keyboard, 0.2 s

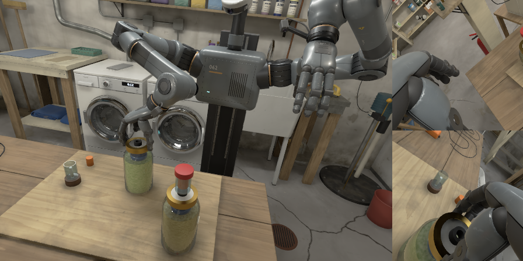R -150 376 601, 0 100 -1, -95 1 30, 66, tips 16 2 124, 27 84 125, 6 85 124, -14 43 56. L 261 160 504, 0 100 0, 28 0 96, 96, tips 17 13 122, 29 -106 123, 6 -107 125, -18 -107 121. Base. Camera 563, 4 46 89, 100 -9 0

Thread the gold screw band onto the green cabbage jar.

R> f1 w1 e14 x15 middle 0 0 1
